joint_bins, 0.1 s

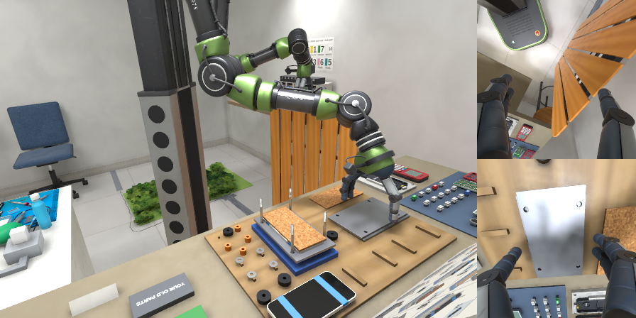R joints 8 6 75 -31 -53 -128, 533 -330 50, 0 0 -100, -67 74 0, 111, tips 0 -65 145, 12 64 147, -12 64 147. L joints -6 -17 125 -38 -93 -114, 371 261 210, 1 0 -100, 38 92 0, 126, tips 0 75 145, 12 -74 147, -12 -74 147. Torso joints 840. Base. Camera 377 -976 429, -23 90 -37, 97 22 -7

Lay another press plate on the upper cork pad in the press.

128 129 123 126 131 130 226 128 128 128 128 128 128 128 128 128 128 128 128 128 128 128 255 128 128 128 128 128 128 128 128 128 128 128 128 128
